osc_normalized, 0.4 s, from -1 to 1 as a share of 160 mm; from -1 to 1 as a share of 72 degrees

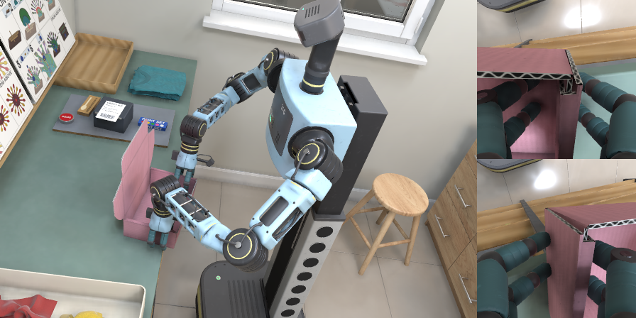R 355 -94 827, 10 32 -94, 27 90 33, 12, tips 19 -12 128, 19 16 129, -19 16 129, -19 -12 128. L 427 129 817, 0 -2 -100, 29 96 -2, 31, tips 18 24 131, 19 -24 131, -19 -25 131, -19 24 131. Base. Camera 506 1050 1960, -21 -74 -64, -98 12 18

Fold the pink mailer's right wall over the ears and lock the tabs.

[-0.003, -0.006, -0.002, 0.016, -0.008, -0.005, 1.00, 0.000, 0.047, -0.018, 0.000, -0.039, -0.018, 0.000, -0.034, -0.018, 0.000, 0.060, -0.031, 0.000, 0.000, 0.000, 0.000, 0.000, 0.000, 0.34, 0.000, 0.000, 0.000, 0.000, 0.000, 0.000, 0.000, 0.007, 0.001, 0.000, 0.000, 0.000, 0.000, 0.000, 0.000]
